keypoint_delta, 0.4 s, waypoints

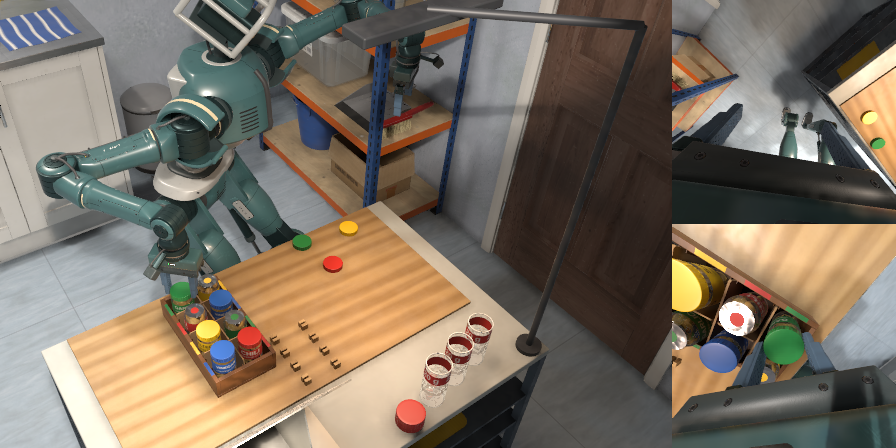R -317 1178 1074, 0 100 -1, -98 1 18, 51. L 231 1039 1700, 0 100 0, -33 0 -94, 110. Base. Camera 1292, 2 67 75, 100 -4 0

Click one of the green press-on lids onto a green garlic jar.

R501516500484500491513500510 L500500500 B500500500
